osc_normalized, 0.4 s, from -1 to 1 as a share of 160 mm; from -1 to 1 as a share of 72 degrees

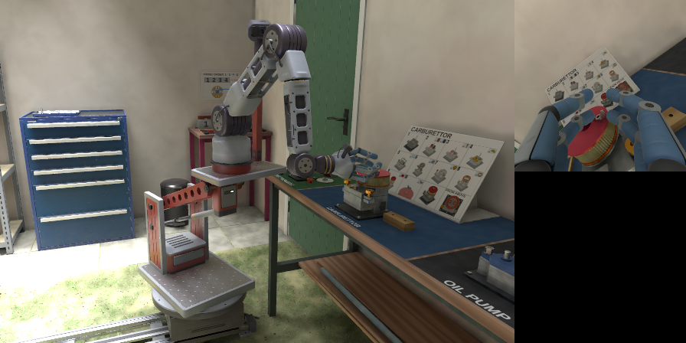R 813 186 186, 43 90 -5, 74 -39 -55, 17, tips 19 -17 147, 18 16 146, -18 17 147, -18 -17 147. Base. Camera 1515 -885 473, -75 62 -25, 63 77 1

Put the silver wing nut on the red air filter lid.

[-0.009, 0.060, 0.037, -0.220, -0.116, 0.220, 0.68, 0.000, 0.000, 0.000, 0.000, 0.016, 0.002, 0.000, 0.000, 0.000, 0.000, 0.000, 0.000, 0.000, 0.000, 0.000]
